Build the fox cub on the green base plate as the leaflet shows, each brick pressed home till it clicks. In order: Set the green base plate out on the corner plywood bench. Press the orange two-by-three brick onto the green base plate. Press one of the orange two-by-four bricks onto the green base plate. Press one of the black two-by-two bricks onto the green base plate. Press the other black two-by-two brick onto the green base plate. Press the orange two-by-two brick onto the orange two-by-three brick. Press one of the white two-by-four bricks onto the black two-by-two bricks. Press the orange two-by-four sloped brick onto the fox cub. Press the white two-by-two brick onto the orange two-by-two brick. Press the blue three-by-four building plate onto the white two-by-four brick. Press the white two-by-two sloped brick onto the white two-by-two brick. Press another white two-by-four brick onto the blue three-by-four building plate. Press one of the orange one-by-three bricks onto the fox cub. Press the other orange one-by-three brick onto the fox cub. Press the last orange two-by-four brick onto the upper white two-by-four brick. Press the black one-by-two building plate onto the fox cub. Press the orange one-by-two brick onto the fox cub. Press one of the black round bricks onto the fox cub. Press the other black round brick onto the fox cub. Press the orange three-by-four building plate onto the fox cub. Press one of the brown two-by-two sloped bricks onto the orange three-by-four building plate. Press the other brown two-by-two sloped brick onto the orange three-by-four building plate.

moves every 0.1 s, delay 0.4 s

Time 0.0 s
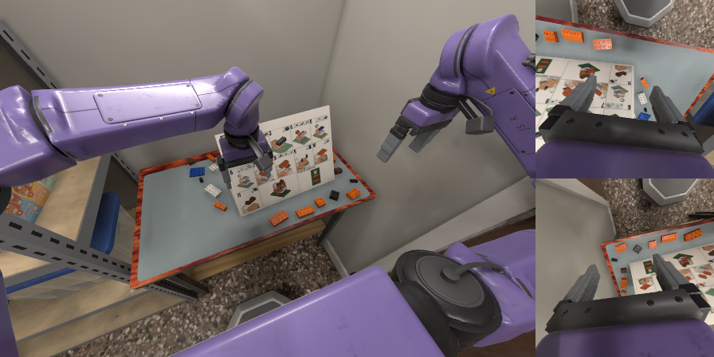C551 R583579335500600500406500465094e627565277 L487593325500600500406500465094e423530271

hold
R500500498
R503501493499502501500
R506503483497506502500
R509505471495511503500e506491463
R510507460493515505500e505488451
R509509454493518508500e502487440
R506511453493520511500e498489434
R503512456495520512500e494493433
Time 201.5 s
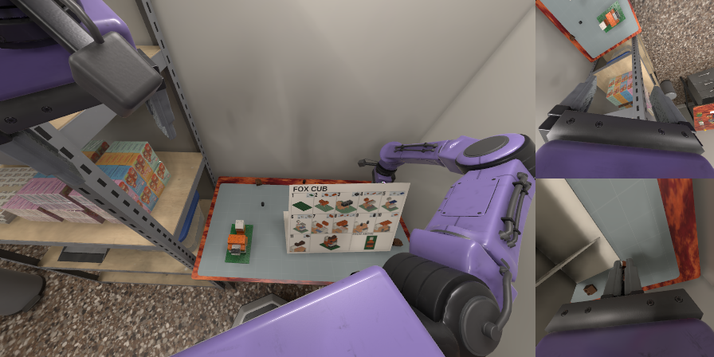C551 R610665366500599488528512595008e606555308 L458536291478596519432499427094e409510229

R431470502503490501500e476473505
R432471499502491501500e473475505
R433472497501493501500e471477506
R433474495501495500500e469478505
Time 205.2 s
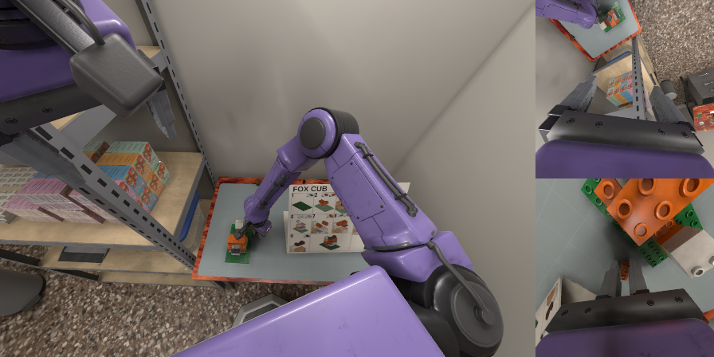C551 R491684324500600500419500558018e529554322 L458537291478596519432499427094e409510229

R501490500500476500500
R501487501500465500500e520498507
R502489500500460500522e522501508
R504492501500457500500e524504509
R505494501500456500500e520503507
R506494502500456500500e521504507
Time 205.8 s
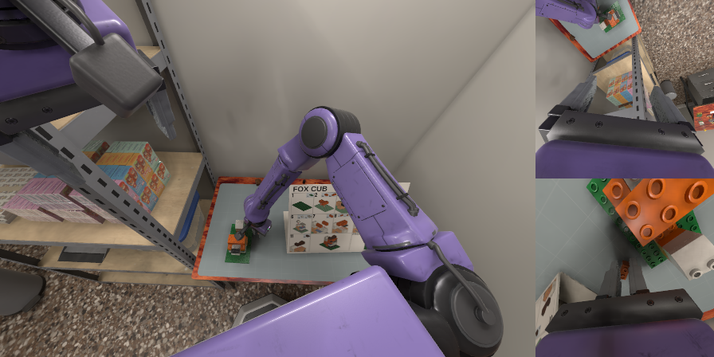C551 R491682324500600500410500545018e532553323 L458537291478596519432499427094e409510229

R507496501500457500500e519505506
R507501502500462500500e517508506
R507506502500468500500e512510505
R505507501500480500500
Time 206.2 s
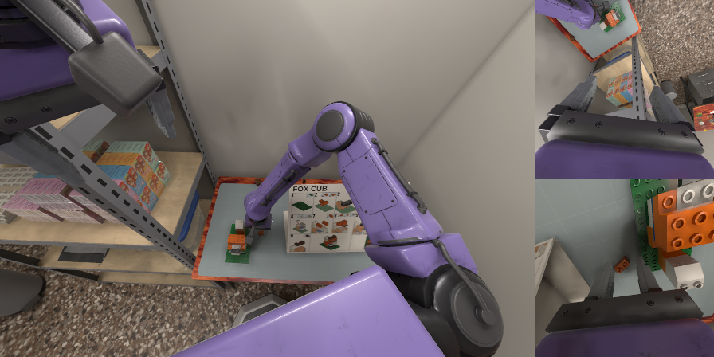C551 R492679324500600500400500497040e539554326 L458536291478596519432499427094e409510229

R503504501500490500500
hold
hold
hold
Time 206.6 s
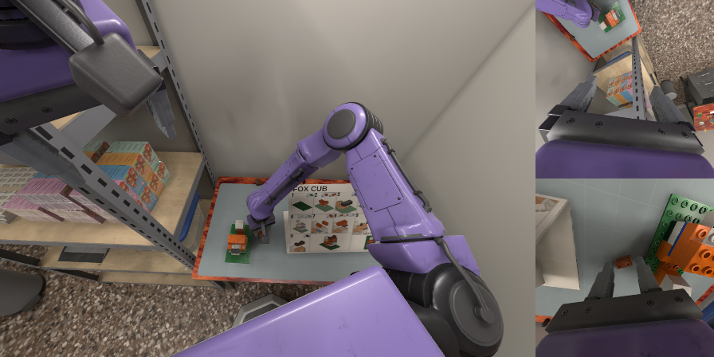C551 R495679325500600500412500453040e544556327 L458536291478596519432499427094e409510229

hold
R500505500
R499511501
R499516501
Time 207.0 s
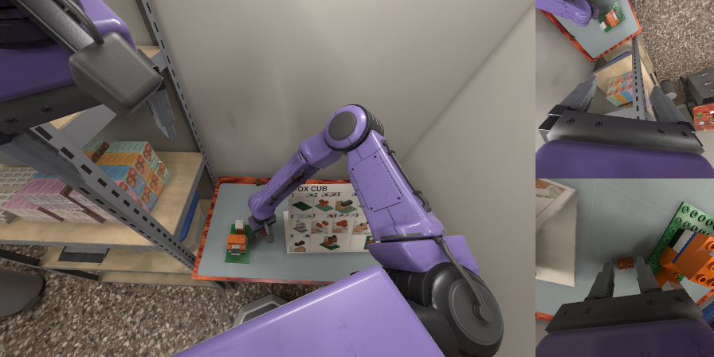C551 R495680325500600500413500451040e544557328 L458536291478596519432499427094e409510229

R499517501
R500513500
R500509500
R500504500
hold
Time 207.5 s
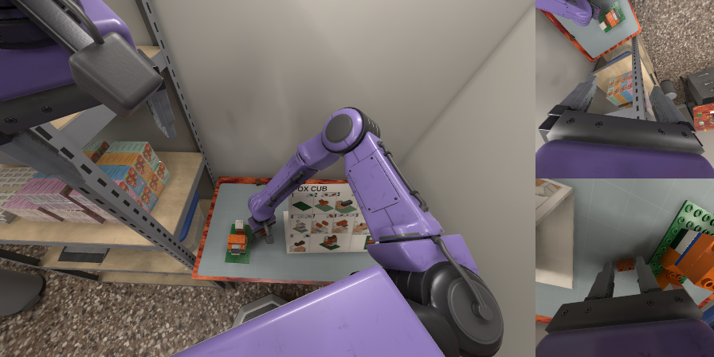C551 R495683325500600500413500451040e542560328 L458536291478596519432499427094e409510229

hold
R500500500500499500460
hold
hold
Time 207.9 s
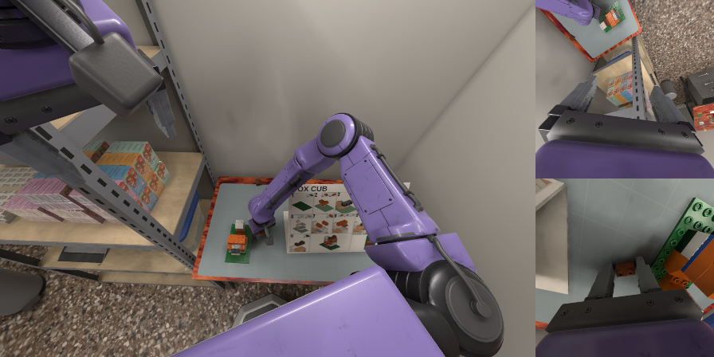C551 R495686325500600500413500451040e541561328 L458536291478596519432499427094e409510229

hold
hold
hold
R499486499500503500500e505489499
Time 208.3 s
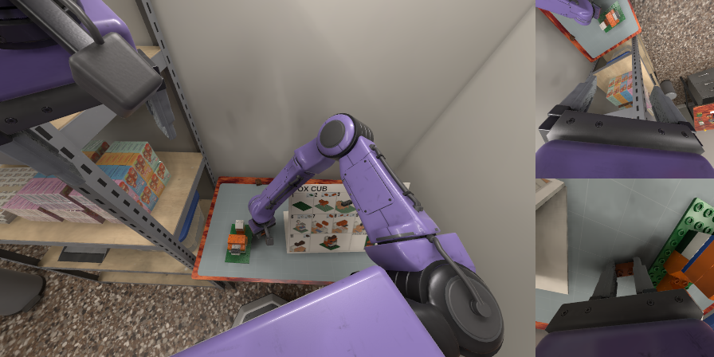C551 R495686325500600500413500450030e541561328 L458536291478596519432499427094e409510229

R498470498500506500500e509477497
R493453494500511500500e509464493
R487444488500517500500e505458489
R476444479500523500500e493458484
R466449471500527500500e480462480
R457463463499527499500e466471478
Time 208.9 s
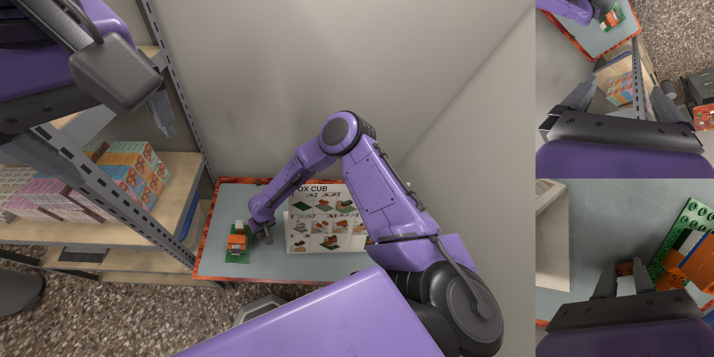C551 R494681325500600500412500453030e543555327 L458536291478596519432499427094e409510229

R453476460499526500500e457482477
R456494462499521500500e454495479
R463509468500517500500e457505482
R476520479500510500500
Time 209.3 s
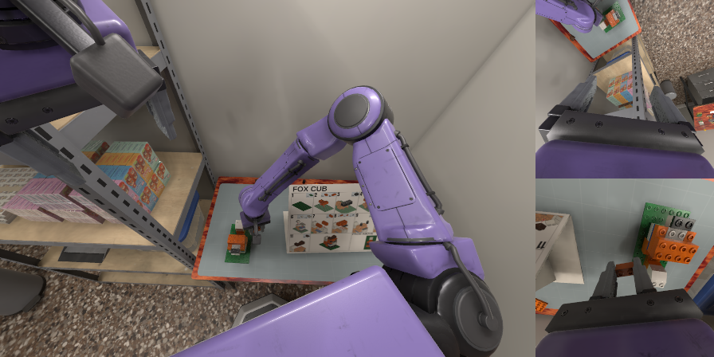C551 R484661316500600501402500482030e538542321 L458536291478596519432499427094e409510229

R488524489
R496518497500502501500
hold
hold
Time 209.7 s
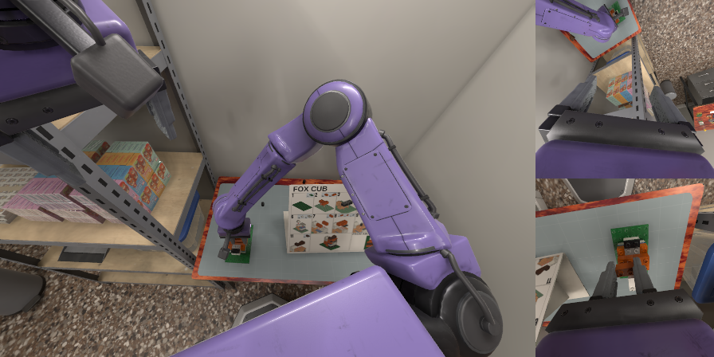C551 R473661306501600500400501502030e524542315 L458536291478596519432499427094e409510229

hold
R500500500
hold
hold
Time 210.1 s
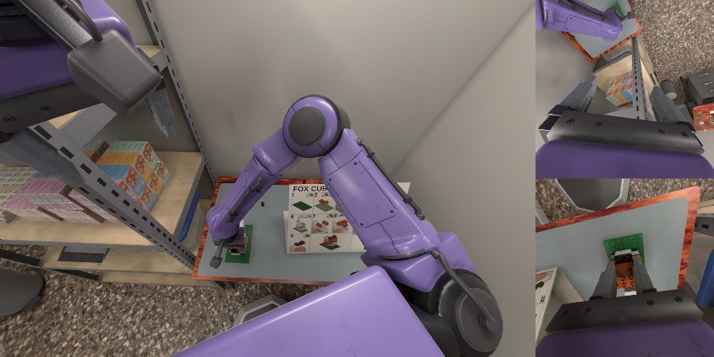C551 R470666304500600500400500505030e521545314 L458536291478596519432499427094e409510229

hold
hold
R501501501
R501502502
R501503502
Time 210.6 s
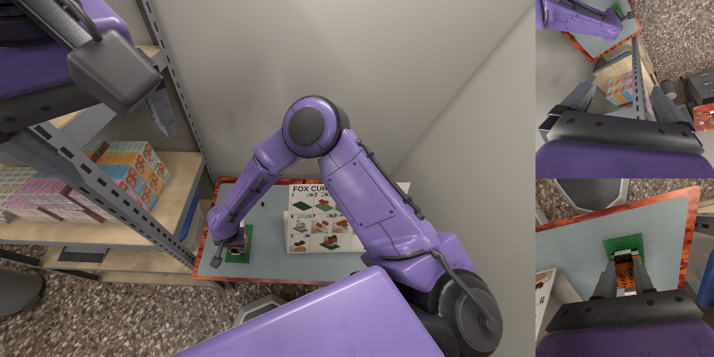C551 R470666304500600500400500505030e521545314 L458536291478596519432499427094e409510229

R500503501
R500505500
R500507500
R500508500
R500509500
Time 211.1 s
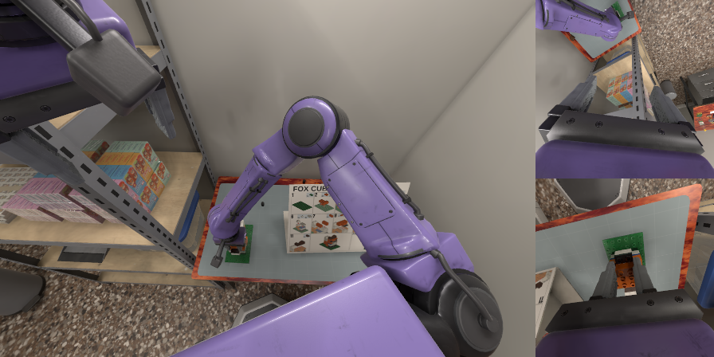C551 R471667305500600500400500505030e521545314 L458536291478596519432499427094e409510229

R500508500
hold
hold
hold
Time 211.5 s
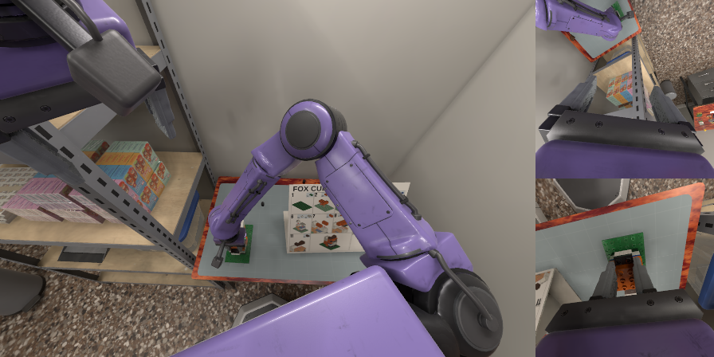C551 R470669305500600500400500505030e519546315 L458536291478595519432499427094e409510229

R500504500500500500500
R500500500500500500510
R500499500500500500507
hold
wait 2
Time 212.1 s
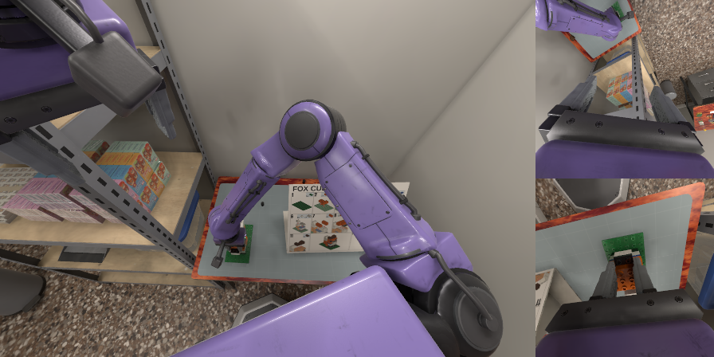C551 R470669305500600501400500505032e519546314 L458536291478596519432499427094e409510229

hold
hold
hold
R501484501500499500500e510492503
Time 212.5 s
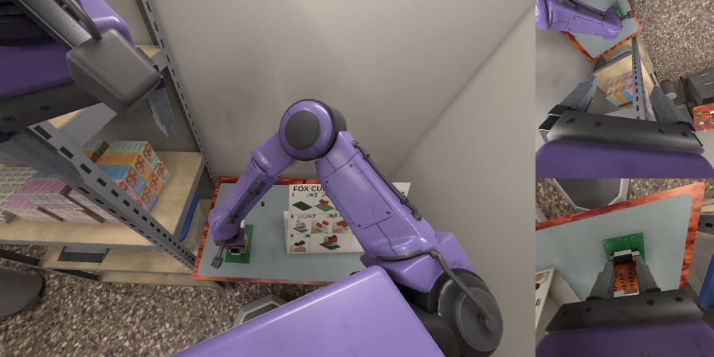C551 R471668305500600501400500505037e519546314 L458536291478596519432499427094e409510229

R502468505500497500500e521483504
R507454518500492500500e537478509
R513452534500488500481e548481513
R520459551500483500500e555492519
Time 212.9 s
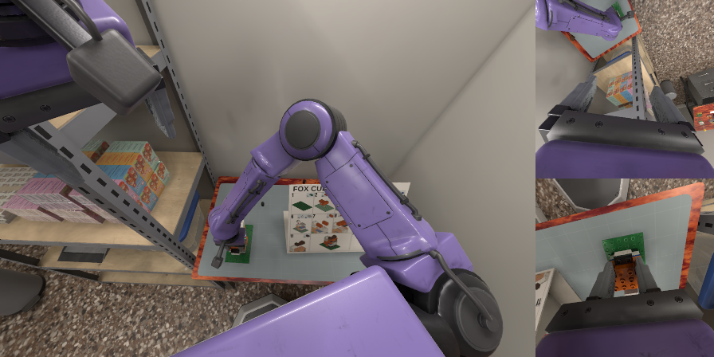C551 R471668305500600500400500505037e520545314 L458536291478596519432499427094e409510229

R525471564500480500500e556503521
R528486571500477500500e551516521
R529498573500476499500e544525520
R528510572500475499500
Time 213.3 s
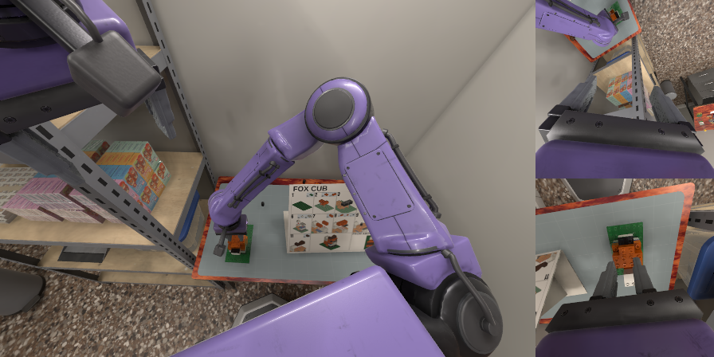C551 R475651317499600501401500490018e534539318 L458536291478596519432499427094e409510229

R527519570500475499500
R525533566500475499500
R523543559500476500500
R518553547501479500500e502549510
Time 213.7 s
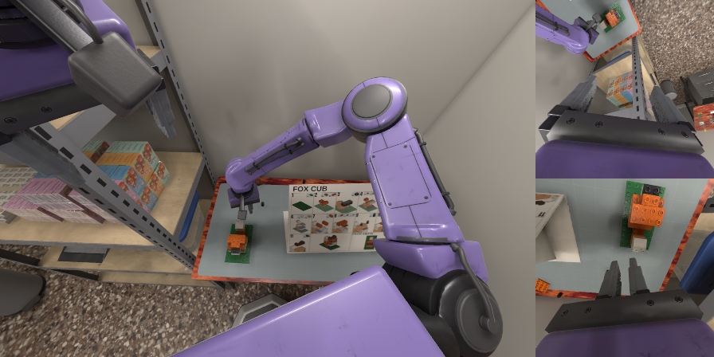C551 R484650340500600500407500463018e550546325 L458536291478596519432499427094e409510229

R513557534501483500500e498550507
R507555520501488500500
R503547510501492500500
R500531503
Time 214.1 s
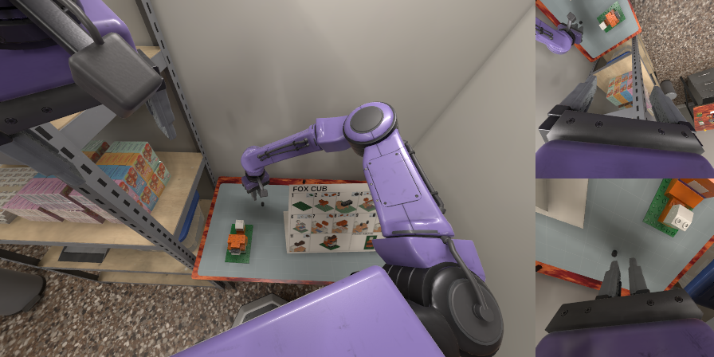C551 R491665359500600499420500440018e554560329 L458536291478596519432499427094e409510229

hold
hold
R499501499
hold
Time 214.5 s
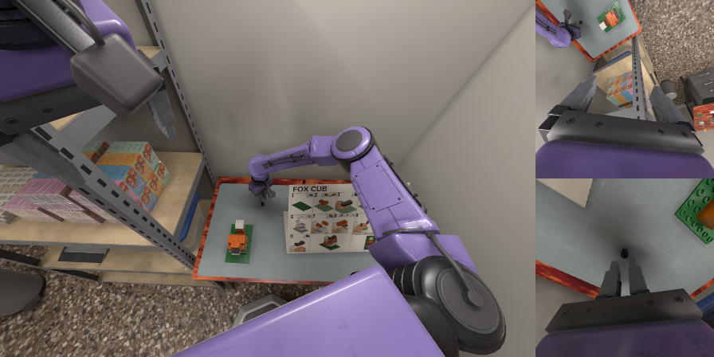C551 R493679364500600500426500433018e551574330 L458537291478596519432499427094e409510229

hold
R499503500
R498506501
R498509501
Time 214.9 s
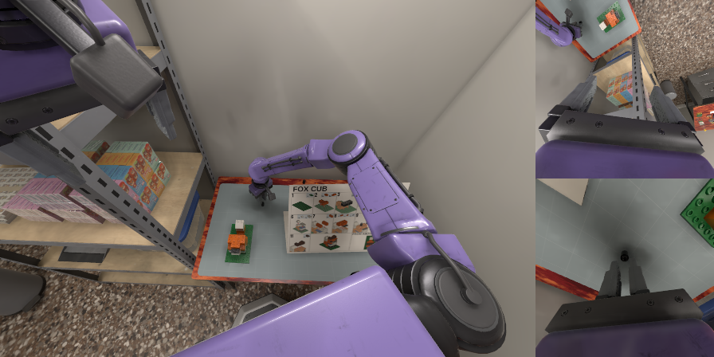C551 R493680363500600500426500433018e551574330 L458537291478596519432499427094e409510229

R499510501
R500508500
hold
hold
hold
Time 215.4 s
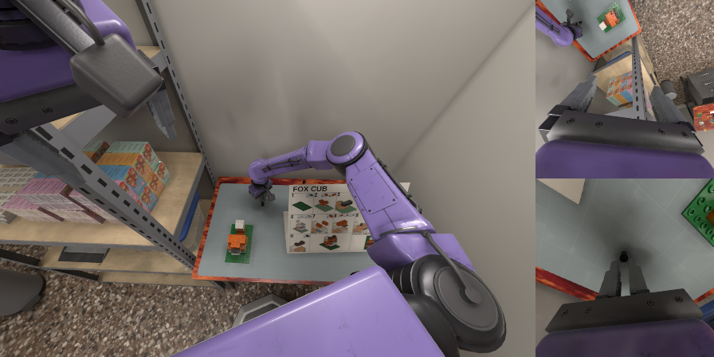C551 R492682364500600500426500433018e550576330 L458537291478596519432499427094e409510229

R500500500500500500482
hold
hold
hold
